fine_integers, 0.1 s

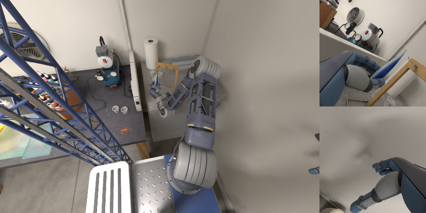R 603 41 308, 0 0 -100, 100 0 0, 81, tips 13 -10 103, 18 89 104, 3 90 105, -11 90 102. L 170 682 137, 36 93 7, 93 -36 -5, 17, tips 13 -24 105, 21 -54 106, 5 -54 105, -9 -35 49. Camera 76 72 742, 11 57 -82, 98 -19 0
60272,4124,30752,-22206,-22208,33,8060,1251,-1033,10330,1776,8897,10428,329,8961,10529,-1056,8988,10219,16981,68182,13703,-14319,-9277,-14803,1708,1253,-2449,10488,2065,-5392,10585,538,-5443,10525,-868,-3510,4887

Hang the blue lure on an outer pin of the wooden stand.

60275,4146,30743,-22213,-22210,28,8060,1251,-1032,10330,1776,8897,10428,329,8961,10529,-1056,8988,10219,16850,68748,13792,-13923,-9421,-14915,242,1343,-3168,10260,1998,-4998,10485,522,-5087,10375,-866,-3462,4946
